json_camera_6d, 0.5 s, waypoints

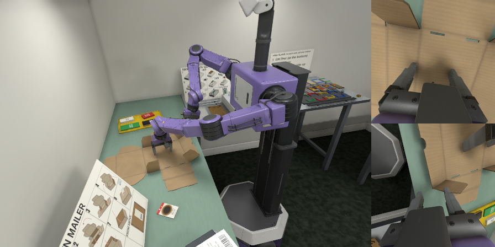R 18 24 1280, -18 88 44, -94 -3 -33, 53. L -133 159 1196, 1 74 67, 96 -20 19, 84. Base. Camera 1555, -7 -86 -51
{"right": {"position": [0.018, 0.024, 1.280], "rotation": [0.272, 0.480, -0.834, -0.944, -0.033, -0.327], "gripper": 0.053}, "left": {"position": [-0.133, 0.159, 1.196], "rotation": [-0.276, -0.645, 0.713, 0.961, -0.196, 0.194], "gripper": 0.084}, "base": [0.000, 0.000, 0.000]}

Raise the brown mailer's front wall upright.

{"right": {"position": [-0.050, 0.040, 1.263], "rotation": [0.271, 0.478, -0.836, -0.880, -0.229, -0.416], "gripper": 0.055}, "left": {"position": [-0.133, 0.165, 1.200], "rotation": [-0.274, -0.645, 0.713, 0.961, -0.196, 0.193], "gripper": 0.085}, "base": [0.000, 0.000, 0.000]}
